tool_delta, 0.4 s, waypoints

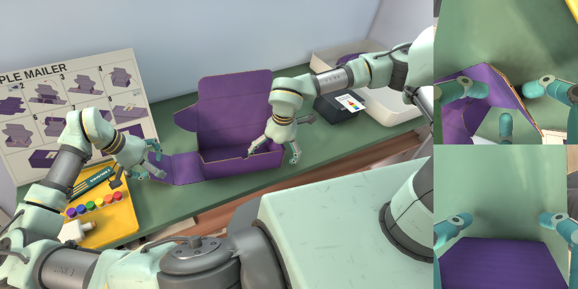R 192 646 589, 8 99 12, -28 14 -95, 114, tips 0 -55 147, 48 27 147, -77 37 141. L -164 625 496, 52 84 16, -82 54 -19, 44, tips 0 30 133, 26 -15 132, -26 -15 132. Base. Camera 665, 0 73 69, 100 0 0

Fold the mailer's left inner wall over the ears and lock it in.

R502502508502505499476t500501500i500500500m537488507 L497477526509500500501t500500500i500500500m500500500 B500500500
